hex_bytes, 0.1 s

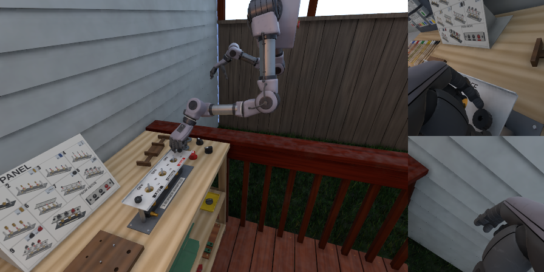R 94 400 1588, 0 100 0, -93 0 36, 96, tips 15 -12 123, 26 105 124, 5 106 125, -16 106 122, -40 102 103. L -142 555 863, 0 100 1, 79 -1 61, 18, tips 15 -23 124, 22 -69 126, 5 -43 74, -11 -40 66, -27 -38 59. Base. Camera 686, -2 49 87, 100 4 0

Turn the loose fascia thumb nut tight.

8008008008008008000008008008008008008008008008008008008008008008007FE80D8038017F855ED00800800800800800800800800800800800800800800800800800800
